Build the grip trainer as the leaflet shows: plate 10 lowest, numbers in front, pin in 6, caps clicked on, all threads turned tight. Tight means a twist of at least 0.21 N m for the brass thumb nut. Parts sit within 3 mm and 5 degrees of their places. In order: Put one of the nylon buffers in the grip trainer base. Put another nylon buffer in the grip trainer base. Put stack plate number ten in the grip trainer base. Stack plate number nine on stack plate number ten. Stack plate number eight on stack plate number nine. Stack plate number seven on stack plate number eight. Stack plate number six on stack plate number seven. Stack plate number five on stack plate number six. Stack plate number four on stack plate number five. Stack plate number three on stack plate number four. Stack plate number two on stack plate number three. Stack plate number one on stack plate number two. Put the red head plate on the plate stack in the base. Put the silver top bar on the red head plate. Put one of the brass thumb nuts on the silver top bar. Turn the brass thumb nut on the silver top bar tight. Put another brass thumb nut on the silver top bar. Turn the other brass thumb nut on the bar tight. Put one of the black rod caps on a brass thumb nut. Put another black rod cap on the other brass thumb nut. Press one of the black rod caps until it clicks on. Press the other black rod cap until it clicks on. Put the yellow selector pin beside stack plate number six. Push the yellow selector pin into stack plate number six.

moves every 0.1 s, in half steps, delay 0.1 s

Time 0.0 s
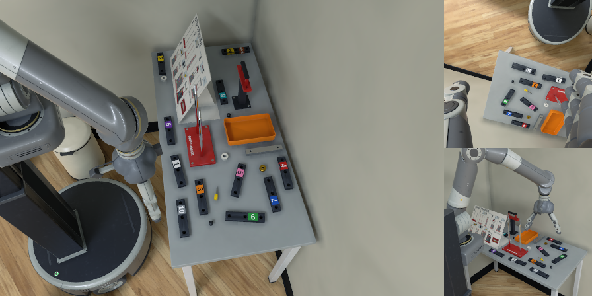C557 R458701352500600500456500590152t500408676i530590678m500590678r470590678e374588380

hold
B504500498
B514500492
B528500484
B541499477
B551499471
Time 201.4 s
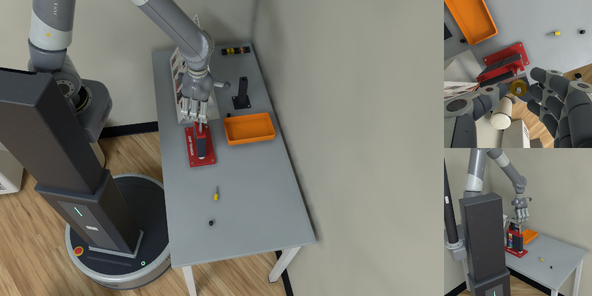C557 R489728440500600500496500400034t500470676i530528678m500528679r470528678e420588441

R500498500500398500500
R500498500500400500500e502498477
R500500500500400500500
R500500498500400500500
R500500500500400500500
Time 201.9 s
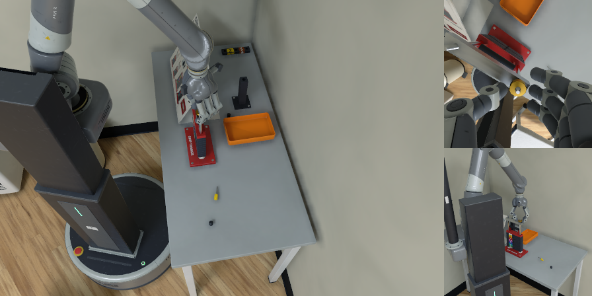C557 R489728440500600500581500441034t500470676i530528678m500528679r470528678e420588436

R498500500500400500500
R500500500500400502500
R500500500500400502500
R500500500500400500500
R500500500500400500500
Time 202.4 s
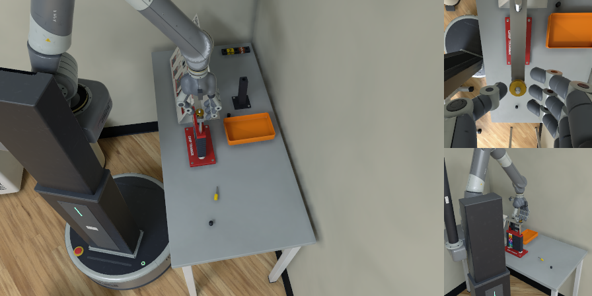C557 R489728440500600500594500533034t500470676i530528678m500528679r470528678e421588432

R500500500500400500500
R500500500500400500500
R500500500500400500500
R500500500500404500500t500504500i500496500m500495499r500496500e504500481
R500502500500428500500t500505500i500495500m500494499
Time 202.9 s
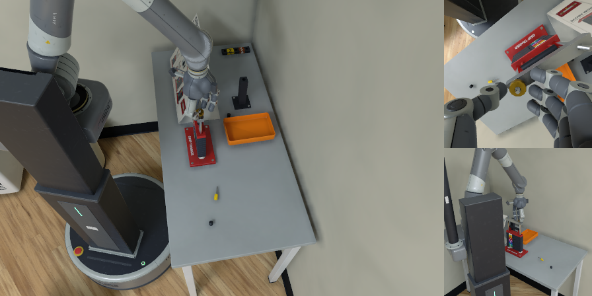C557 R489728440500600500527500596033t500471676i530527678m500527678r470527678e421588429

R500506500500454500500i500495500m500494500r500495500
R500506500500478502500t500505500i500496500m500499500r500495500
R500502500t500502500i500500499r500501500
R500500500500500500500t500504498i500499499m500498499r500500499
Rt500507497i500498499m500495498r500499499
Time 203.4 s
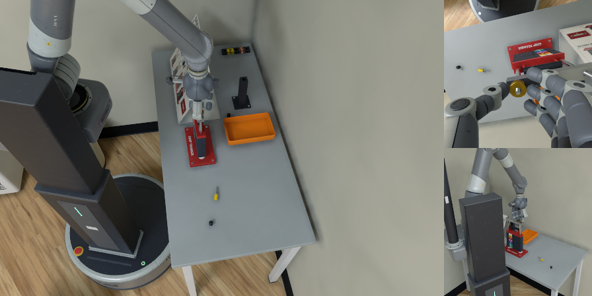C557 R489729440500600500505500600027t500474676i530522677m500525678r470523678e422588427

R500502502500508500500
R500502502500544500500i500497500r500498500
R500500502500584500500m500495499
R498500502500602500500i500499500
R500500502500604500500r500499500
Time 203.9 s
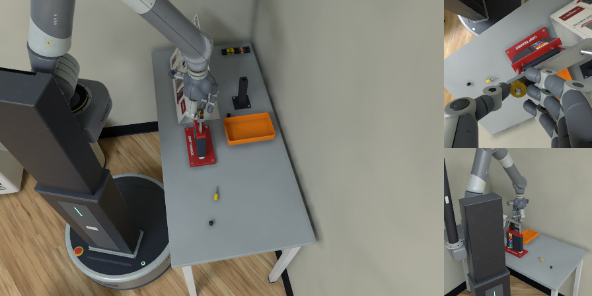C557 R489729440500600500555500583026t500475675i530519677m500524678r470521677e422588430

R500500502500604500500
R500500502500604500500m500494499
R500500502500604498500
R500500502500602500500
R500500500500602500500
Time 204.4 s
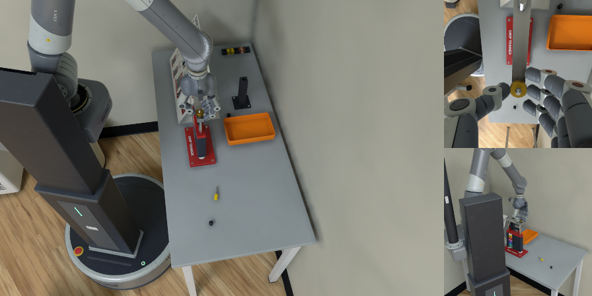C557 R489729440500600500600500499026t500475675i530519677m500524678r470520677e421588434

R502500500500604500500
R502500500500604500500e498502509
R500500500500602500500
R500500500500602500500
R500500500500604500500
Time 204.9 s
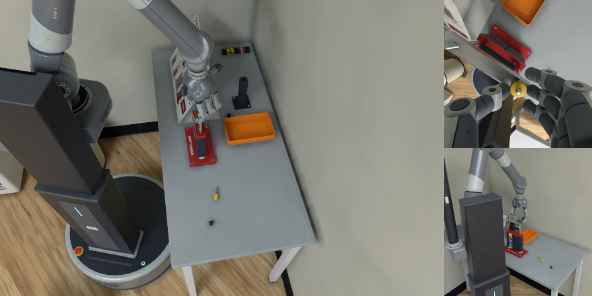C557 R489729440500600500554500416026t500475675i530519677m500524678r470520677e420588438

R500500500500604500500
R500500500500602500500
R500500500500602500500
R500500500500604500500
R500500500500604500500e501502516
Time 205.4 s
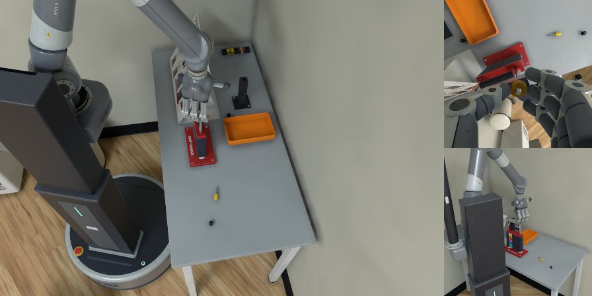C557 R489729440500600500458501409026t500475675i530519677m500524678r470520677e420589443

R500500500500602502500
R500500498500602502500
R498500500498602500500t500505499m500495498
R498500500498602500500t500502500m500498500
R498500500500596500500t500499500i500501500m500501500r500501500e496506523
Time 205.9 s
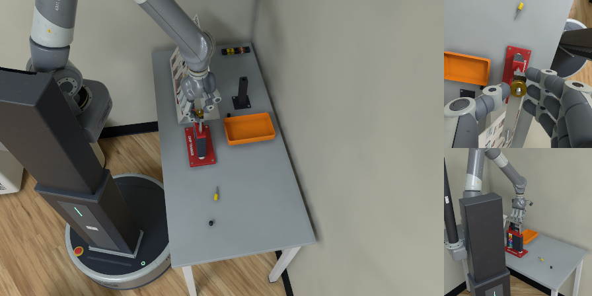C557 R489729440500600500401500485026t500475675i530519677m500524678r470520677e420590450

R498500500500560500500t500498500i500503500m500503500r500503500
Rt500497500i500504500m500504500r500504500
R500500498t500497500i500504500r500504500
hold
R500498500500496500500i500503500r500502500
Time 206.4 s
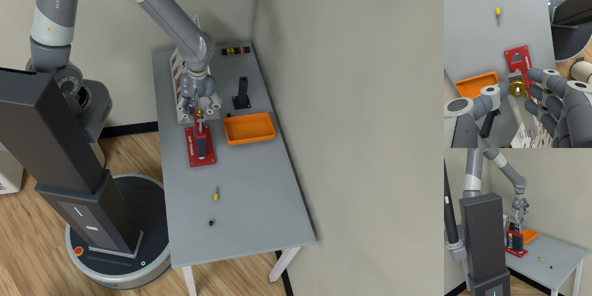C557 R489729440500600500401500512034t500471676i530523677m500528679r470524677e419591452

R500496500500484500500i500504501r500502501
R500494500500466500500r500503501
R500496500500436500500t500499500
R500498500500408500500
R500500500500396500500i500501500m500500499
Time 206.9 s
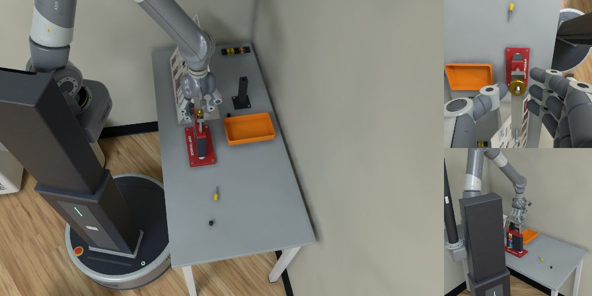C557 R489728440500600500407500464035t500470676i530527678m500528679r470527678e419590448

R500500500500394500500
R500500500502394500500
R500498500502394500500
R500498500500394500500
R500500500500396500500
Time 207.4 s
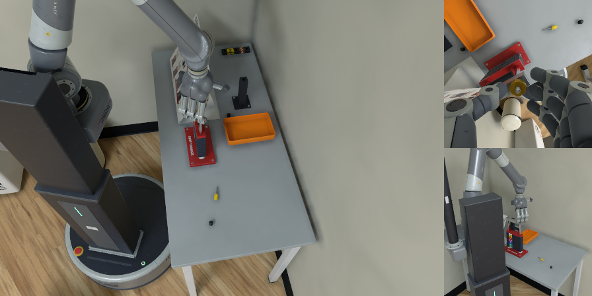C557 R489728440500600500482500402035t500470676i530528678m500528678r470528678e419589442

R500500500500398500500e503498475
R500500500500398500500
R500500500500400500500
R500500500500400500500
R500500500500400500500
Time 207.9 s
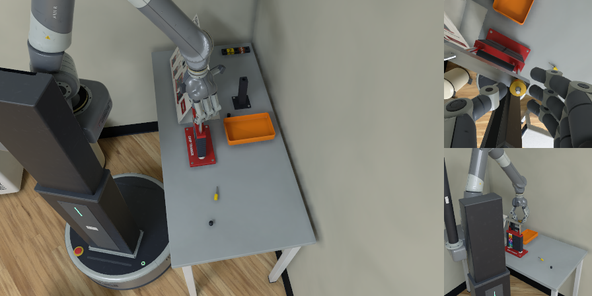C557 R489728440500600499572499431035t500470676i530528678m500528678r470528678e420588437

R500500500500400502500
R500500500500400502500
R500500500502400500500
R498500500502400500500
R498500498500400500500
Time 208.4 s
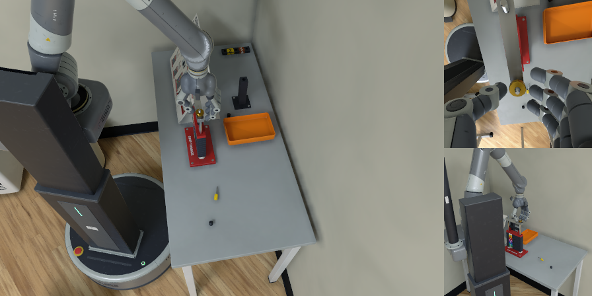C557 R489728440500600500598500520035t500470676i530528678m500528678r470528678e420588433

R500500500500400500500
R500500500500400500500
R500498500500400500500
R500498500500400500500
R502502500500410500500t500505500i500495500m500496500r500495500
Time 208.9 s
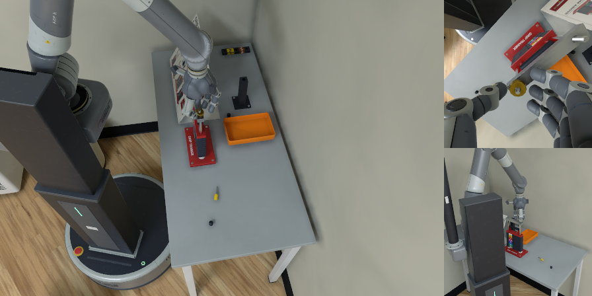C557 R489728440500600500538500592035t500470676i530528678m500528678r470528678e421588430

R500506500500436500500e507502484
R500506500500462500500i500495500r500495500
R500502498500484500500t500499500i500496500m500496500r500496500
R500500502500496500500t500499500m500496500
Rt500502500i500499500m500499500r500499500
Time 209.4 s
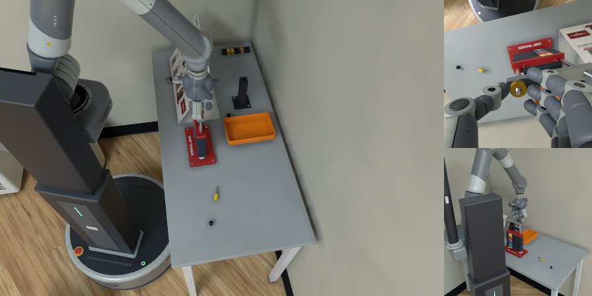C557 R489729440500600500505500600028t500473676i530521678m500524678r470521678e422588428

Rt500506498i500499499r500499499
R500500498500516500500t500509497i500498499m500499499r500498499
R500500500500558500500m500498499
R500500502500592500500i500498500m500496499r500498500
R500500502500602500500t500506499
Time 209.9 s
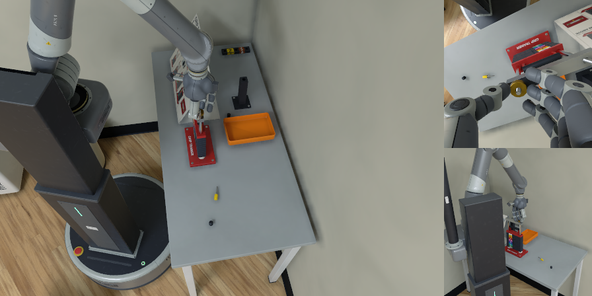C557 R489729440500600500543500590026t500476675i530519677m500525678r470519677e422588429

R500500502500604500500
R500500502500604500500m500495499
R500500502500604500500i500499500r500499500
R500500502500604500500t500507498
R502500502500604500500
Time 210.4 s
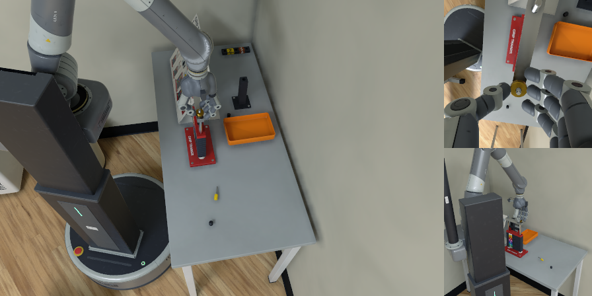C557 R489729440500600500599500513025t500476675i530518677m500525678r470518677e421588434

R502500502500602500500m500494498
R502500502500604500500i500499499
R502500500498604500500
R502500500498604500500i500499500r500499500e498500511
R502500500500602498500
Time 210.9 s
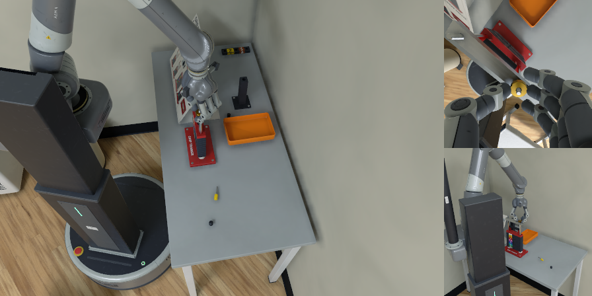C557 R489729440499600500565500424025t500476675i530517677m500525678r470518677e421589438

R502500498500602498500
R500500500500604500500
R500500500500604500500
R500500498500602500500m500493499
R500500498500602500500
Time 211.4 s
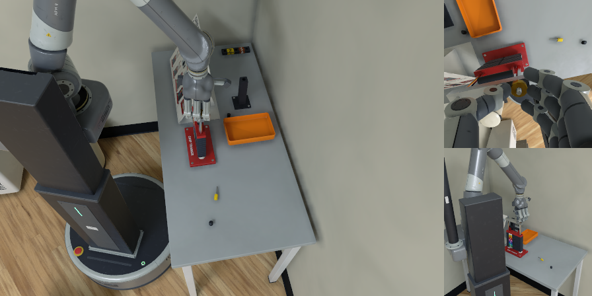C557 R489729440500600500472501404025t500477675i530517677m500525678r470517677e420589443

R500500498498604500500
R500500498498604500500m500493498
R498500498500602500500e498504519
R498500498500602500500t500504499m500496499
R498500498500602500500t500501500m500499500
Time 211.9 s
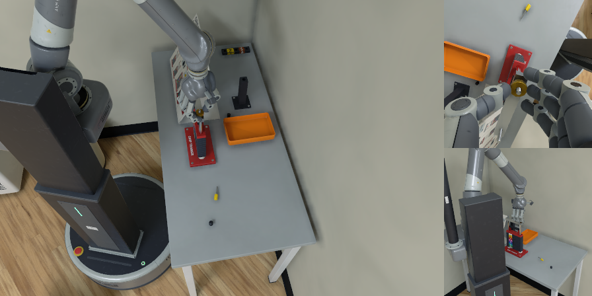C557 R489729440500600500404500472025t500476676i530517677m500524678r470517677e419590449

R498500500500586500500t500499500i500501500m500501500r500501500
R498500500500546500500t500498500i500503500m500503500r500503500
Rt500497500i500505500m500504500r500505500
Rt500495499i500509500m500505499r500509500
Rt500495500i500508501m500502500r500508501
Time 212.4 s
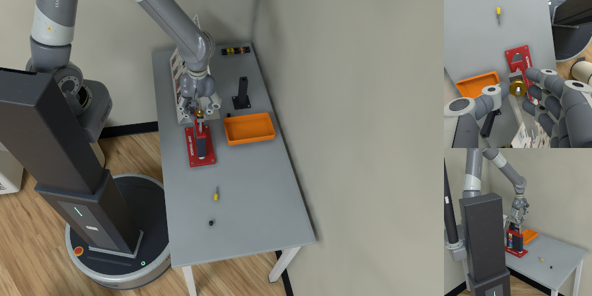C557 R489729440500600500401500512032t500472676i530521677m500528678r470521677e419591453

R500500500500496500500i500506501r500506501
R500496500500484500500t500499500m500499500
R500494500500466500500i500502500r500502500
R500496500500436500500
R500498500500408500500
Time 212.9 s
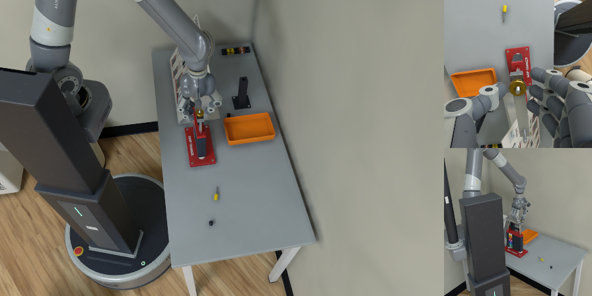C557 R489728440500600500401500483036t500470676i530528678m500529678r470528678e418590450

R502498500500396500500e504492467
R500500500500394500500
R500500500500396500500
R498500502500396500500
R500500500500394500500
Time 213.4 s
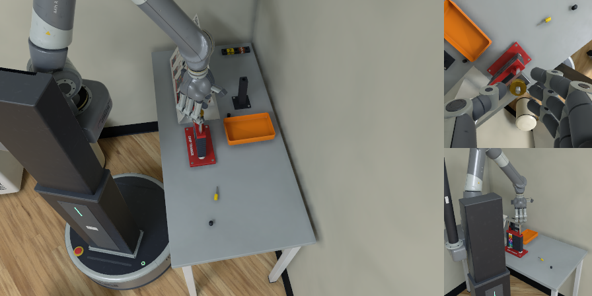C557 R489728440500600500462500407036t500470676i530528678m500529678r470528678e419589443

R500500498500394500500
R500500500500394500500
R500500502500394500500
R500498500500396500500
R500498500500400502500
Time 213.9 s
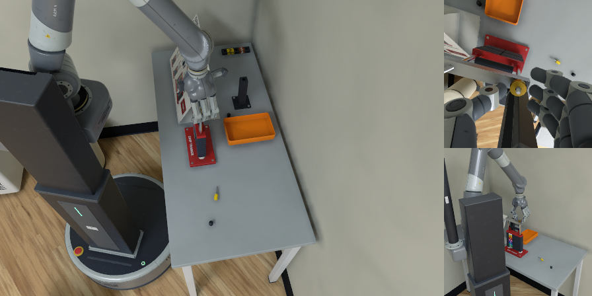C557 R489728440500600500559499419036t500470676i530528678m500529678r470528678e420588438

R498500500500400502500
R500502500500400500500
R500500500502400500500
R500500500500400500500
R500500498500400500500e502500479
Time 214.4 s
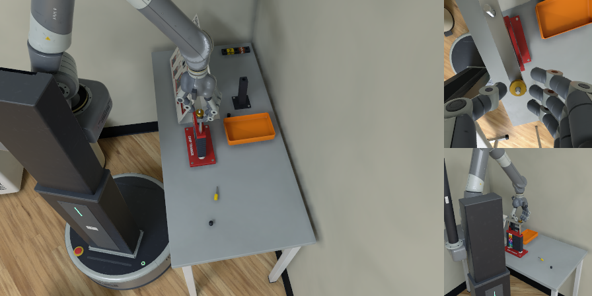C557 R489728440500600500600500503036t500470676i530528678m500529678r470528678e420588435

R498500500500400500500
R500498500500400500500
R500498500500400500500
R500500500500398500500
R500500500500400500500
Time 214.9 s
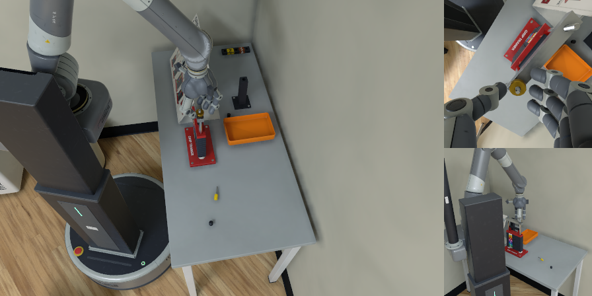C557 R489728440500600500554500584036t500470676i530528678m500529678r470528678e420588430

R500502500500412500500t500505500i500496500m500495500r500495500
R500506500500438500500
R500506500500464500500i500496500m500495500
Rt500504500i500496500m500495500r500496500
R500500500500498500500t500501500i500501500m500499500r500499500
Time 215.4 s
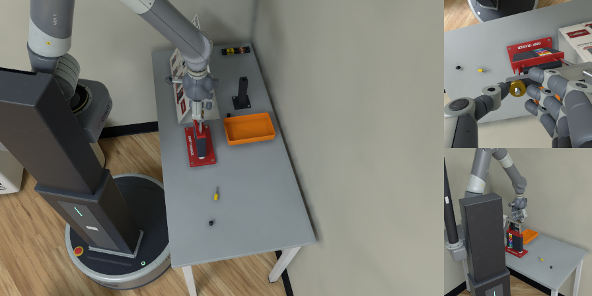C557 R489729440500600500505500600027t500474676i530524678m500524678r470523678e421588429

Rt500504499i500499500m500499499
Rt500506497i500499499m500497498r500498499
R500500500500520500500t500507498i500497499
R500500500500562500500t500507498i500497499m500495499r500497499
R500500502500592500500
R500500502500602500500
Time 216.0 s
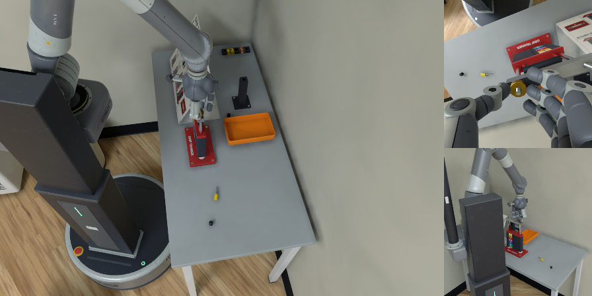C557 R489729440500600500536500593025t500476675i530521677m500524678r470520677e421588431

R500500502500604500500
R500500502500602500500i500499500
R500500500500602500500e502500508
R500500500500604500500
R502500500500604500500m500494498r500499500
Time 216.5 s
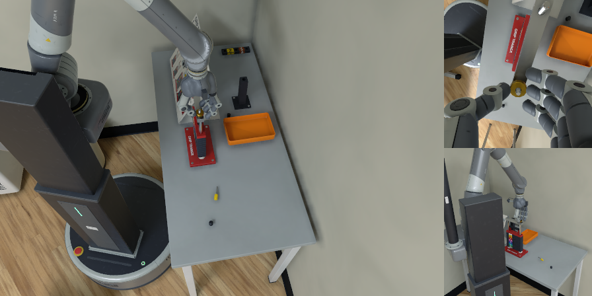C557 R489729440500600500598500521025t500476675i530520677m500524678r470520677e421588434

R500500500500602500500
R500500500500604500500
R500500500500604500500t500506498
R500500500500602500500
R500500500500602500500
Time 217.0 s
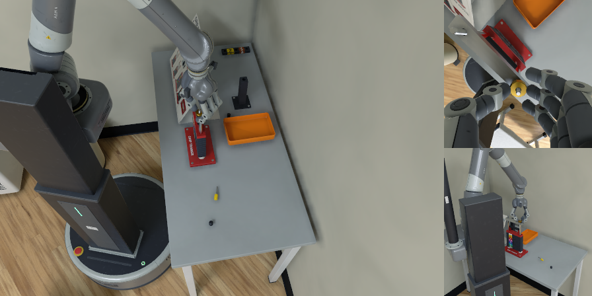C557 R489729440500600500570500429025t500476675i530520677m500524678r470519677e421588439

R500500500500602500500
R500500500500604500500e496502513
R500500500500604500500
R500498498500602500500
R500500500498602500500
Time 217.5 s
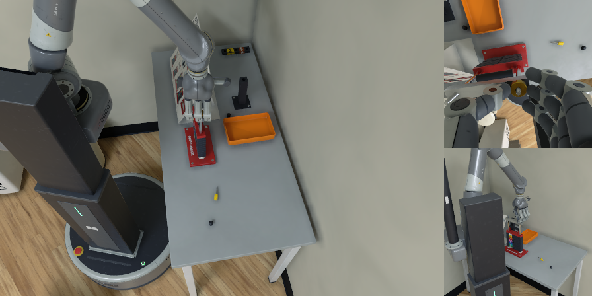C557 R489729440500600500479500402025t500476675i530520677m500524678r470519677e420589443

R498500500498604500500
R498500500500604500500
R498500500500602500500e498504519
R498500500500602500500t500503499m500496499
R498500500500602500500t500501500m500499500
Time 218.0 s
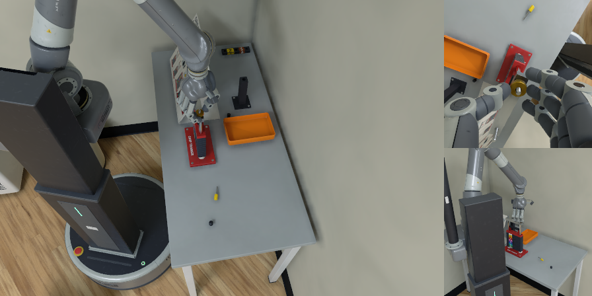C557 R489729440500600500407500464025t500476675i530520677m500524678r470519677e419590450

R498500500500582500500t500499500i500502500m500501500r500502500
R500500500500542500500t500497500i500503500m500503500r500503500
R500500498t500496500i500505500m500504500r500505500
hold
Rm500501500
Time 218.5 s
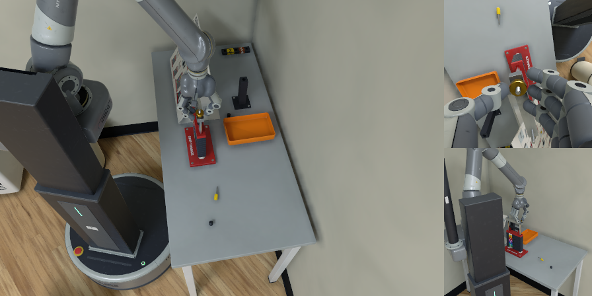C557 R489729440500600500401500512032t500472675i530523677m500527678r470522677e419591454

R500498502500492500500i500502501r500504501
R500494500500478500500t500499500i500502501r500504501
R500494500500454500500t500499500i500503501
R500496500500424500500
R500500500500406500500
